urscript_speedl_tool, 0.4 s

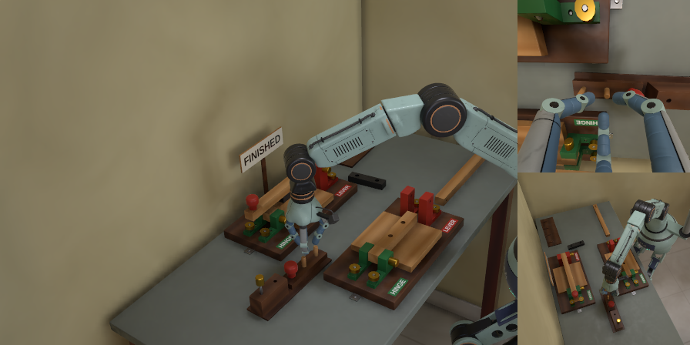R 28 1049 1335, 2 100 4, -93 3 -37, 31, tips 0 -23 146, 20 12 146, -20 11 147. Base. Camera 1150, -5 52 85, 100 9 0

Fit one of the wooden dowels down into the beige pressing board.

speedl(in_tool([-0.016, 0.020, 0.040, -0.06, 0.08, 0.10]), a=5)
rq_move(199)
set_thumb([0.000, 0.000, 0.000])
set_index([0.000, 0.000, 0.000])
set_middle([0.000, 0.000, 0.000])
set_base([0.000, 0.000, 0.000])
